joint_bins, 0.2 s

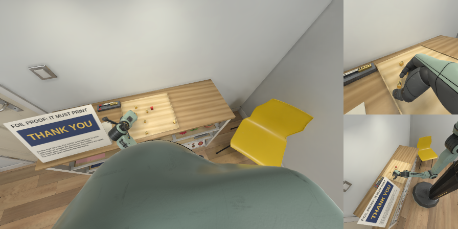R joints -25 0 112 -32 -74 93, 607 141 51, 49 35 -80, 55 -83 -2, 26, tips 19 25 149, 19 88 150, 8 52 90, -13 48 80. Torso joints 686. Base. Camera 94 -24 791, 49 -18 -85, -35 -94 0

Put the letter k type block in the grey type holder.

129 129 123 126 131 132 39 128 132 128 129 124 128 128 128 128 128 128 128 128 128 128 128
